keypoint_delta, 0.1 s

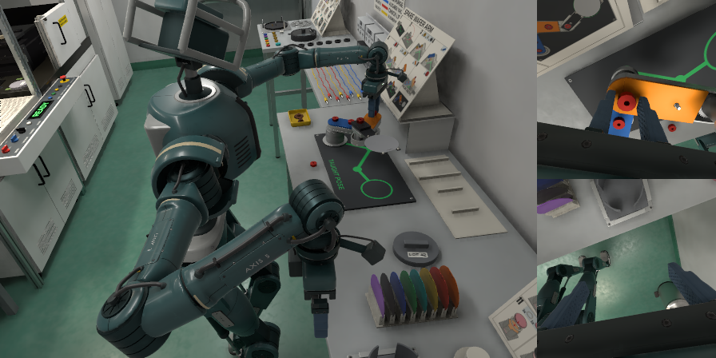R 36 574 417, 0 100 0, -4 0 -100, 110. L 315 679 1264, 0 100 -1, -55 -1 -84, 31. Base. Camera 837, -5 60 80, 100 9 0

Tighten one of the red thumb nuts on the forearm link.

R500500500 L500500500511501518488500482
